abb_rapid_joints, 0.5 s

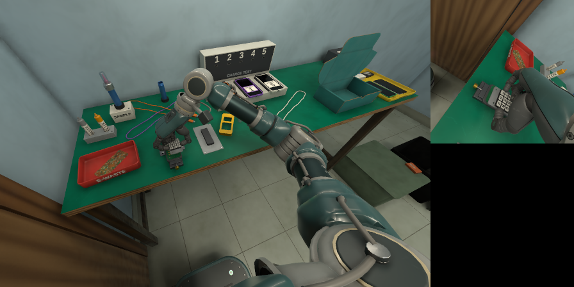R joints 59 35 -47 104 89 -87 -32, 482 -23 42, 0 -1 -100, -1 100 -1, 22, tips 17 21 107, 17 71 108, 7 44 65, -10 42 58, -22 41 53. Torso joints 536. Camera 126 -30 454, 60 -23 -76, -35 -94 0
MoveAbsJ [58.6,34.8,-46.9,104.0,89.3,-86.8,-31.9], vmax, fine, tool0;
g_MoveTo 21.7;
Set_thumb [16.7,21.0,106.9];
Set_index [17.0,71.0,108.2];
Set_middle [6.6,44.5,64.8];
Set_ring [-9.6,41.6,58.0];
Set_little [-21.7,40.8,52.6];
Set_torso [536.5];

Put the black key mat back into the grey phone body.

MoveAbsJ [58.0,33.3,-47.8,103.5,87.8,-85.4,-31.9], vmax, fine, tool0;
g_MoveTo 6.4;
Set_thumb [16.6,25.0,105.4];
Set_index [17.8,65.6,106.6];
Set_middle [6.6,44.6,64.8];
Set_ring [-9.7,41.1,58.1];
Set_little [-21.3,40.8,52.9];
